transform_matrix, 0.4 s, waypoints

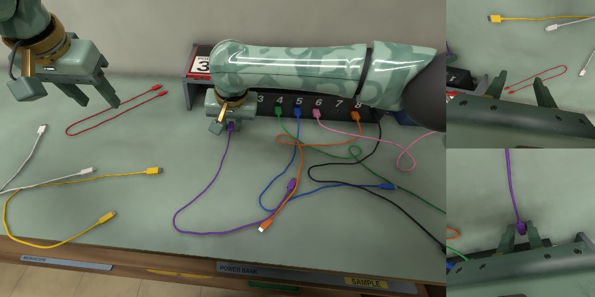R 593 25 834, 26 -1 -97, 2 100 0, 25. L 503 282 971, 26 0 -97, 0 100 0, 55. Base. Head 6 52. Camera 203 7 1230, 62 6 -78, 10 -100 0
right matrix: -0.966 0.023 0.256 0.593 0.023 1.000 -0.006 0.025 -0.256 0.000 -0.967 0.834; gripper: 0.025
left matrix: -0.966 -0.003 0.260 0.503 -0.003 1.000 -0.001 0.282 -0.260 -0.001 -0.966 0.971; gripper: 0.055
base: 0.000 0.000 0.000
head: 0.098 0.900

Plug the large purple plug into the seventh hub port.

right matrix: -0.967 0.022 0.255 0.593 0.022 1.000 -0.004 0.024 -0.255 0.001 -0.967 0.834; gripper: 0.000
left matrix: -0.966 -0.002 0.259 0.503 -0.003 1.000 -0.001 0.282 -0.259 -0.001 -0.966 0.971
head: 0.101 0.901
